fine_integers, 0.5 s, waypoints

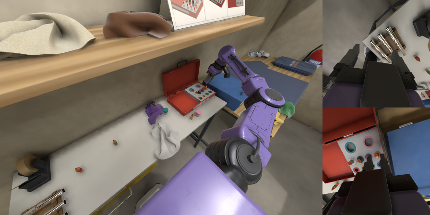R 427 -727 104, 24 -2 -97, -11 -99 0, 24. L 319 380 121, -1 0 -100, 64 -77 0, 94. Base. Head -38 48. Camera 112 -48 554, 53 -41 -74, -62 -79 0
42739,-72687,10402,31036,-1685,3854,2408,31899,38023,12123,29517,10716,-92,9400,0,0,0,-6646,8376

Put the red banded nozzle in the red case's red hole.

42297,-67030,10982,31080,-1343,3852,3008,31903,37995,12136,29518,10717,-91,9400,-1,1,4,-6646,8376
